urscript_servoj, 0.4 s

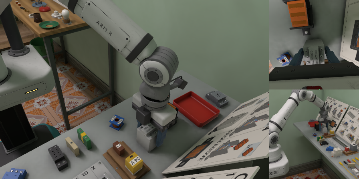R joints -29 46 77 1 57 -65, 626 310 39, 0 1 -100, 100 5 0, 64. Torso joints 463. Camera 880 29 502, -59 50 -63, 62 79 4
servoj([-0.4981, 0.8041, 1.3456, 0.0103, 0.9901, -1.1286])
rq_move(106)
set_torso([0.463])

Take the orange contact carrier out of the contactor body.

servoj([-0.4981, 0.7950, 1.3410, 0.0101, 1.0032, -1.1283])
